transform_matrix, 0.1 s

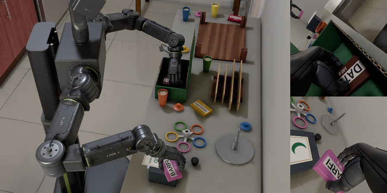R 393 -440 155, 6 -17 -98, 93 36 -1, 49, tips 13 9 105, 18 70 106, 3 70 106, -11 67 102, -23 66 92. L 443 182 31, 11 -2 -99, 20 98 0, 36, tips 13 -17 104, 18 -66 105, 3 -66 105, -10 -66 102, -23 -67 92. Base. Camera 305 -1253 1257, 0 73 -68, 100 0 0
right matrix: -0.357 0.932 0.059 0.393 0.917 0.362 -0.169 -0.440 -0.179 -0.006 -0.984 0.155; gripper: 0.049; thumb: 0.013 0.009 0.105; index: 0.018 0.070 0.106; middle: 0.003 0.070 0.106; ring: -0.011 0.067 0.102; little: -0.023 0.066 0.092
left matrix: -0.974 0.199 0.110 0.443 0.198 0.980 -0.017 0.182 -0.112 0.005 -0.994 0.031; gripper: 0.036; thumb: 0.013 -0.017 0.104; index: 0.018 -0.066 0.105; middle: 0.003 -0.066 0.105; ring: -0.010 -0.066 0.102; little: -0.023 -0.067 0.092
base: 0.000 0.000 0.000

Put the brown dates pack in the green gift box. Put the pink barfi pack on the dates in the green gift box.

right matrix: -0.357 0.932 0.058 0.394 0.917 0.362 -0.170 -0.439 -0.180 -0.007 -0.984 0.155; gripper: 0.034; thumb: 0.012 0.021 0.104; index: 0.018 0.065 0.106; middle: 0.003 0.066 0.105; ring: -0.011 0.066 0.102; little: -0.023 0.067 0.092
left matrix: -0.974 0.199 0.107 0.443 0.198 0.980 -0.019 0.183 -0.109 0.002 -0.994 0.032; gripper: 0.042; thumb: 0.012 -0.012 0.104; little: -0.023 -0.068 0.092
